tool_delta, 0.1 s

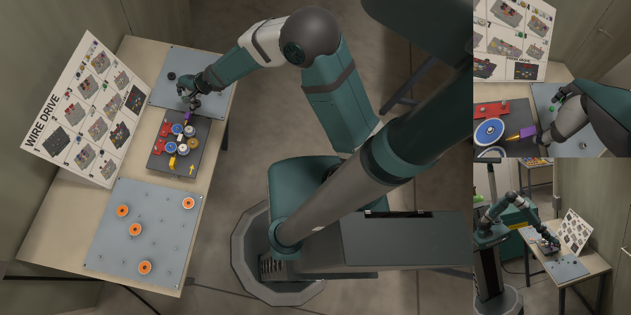R -132 859 575, -17 97 -16, -54 4 84, 49, tips 16 3 125, 15 89 125, 6 44 75. Base. Camera 1827, 4 92 39, 100 -5 0

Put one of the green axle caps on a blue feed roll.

R475545504497499504486t500511500i500488500m500500500
